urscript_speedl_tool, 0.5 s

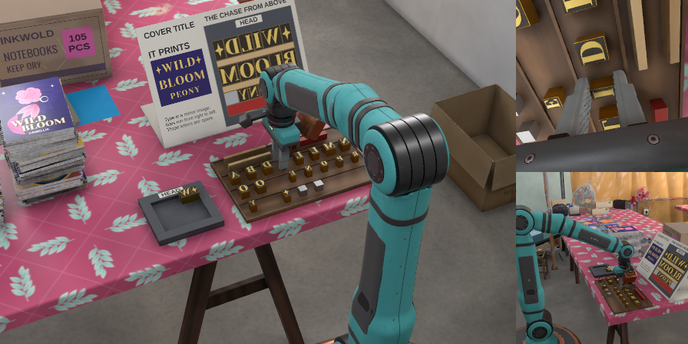R 45 1345 1557, 0 100 0, -41 0 91, 25. Camera 1378, 0 66 75, 100 1 0

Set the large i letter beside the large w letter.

speedl(in_tool([0.005, -0.001, -0.054, 0.00, 0.00, 0.00]), a=5)
rq_move(209)
